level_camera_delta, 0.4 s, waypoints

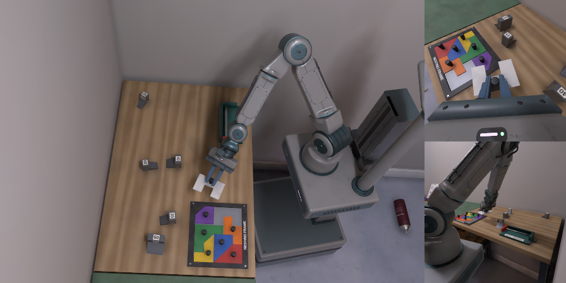R 113 1490 675, -38 71 -59, -86 -3 51, 17. Base. Camera 1581, 7 87 49, 100 -8 0

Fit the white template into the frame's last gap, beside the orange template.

R558512420498466502483 B500500500
